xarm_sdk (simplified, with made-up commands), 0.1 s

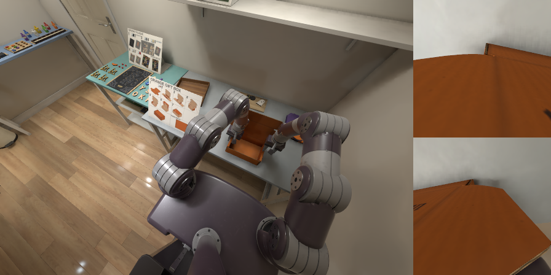R 505 -115 87, 1 2 -100, 5 -100 -2, 37. L 494 120 35, -2 11 -99, 4 -99 -11, 18. Base. Camera 0 34 857, 45 25 -86, 49 -87 0
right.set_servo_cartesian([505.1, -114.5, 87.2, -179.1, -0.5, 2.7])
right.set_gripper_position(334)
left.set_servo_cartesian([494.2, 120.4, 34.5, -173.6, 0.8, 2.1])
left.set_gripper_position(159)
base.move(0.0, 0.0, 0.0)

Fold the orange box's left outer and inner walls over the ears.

right.set_servo_cartesian([502.8, -116.8, 79.0, -180.0, -0.2, 2.8])
right.set_gripper_position(323)
left.set_servo_cartesian([494.0, 121.3, 30.4, -167.3, 0.7, 1.7])
left.set_gripper_position(71)
base.move(0.1, 0.0, 0.0)
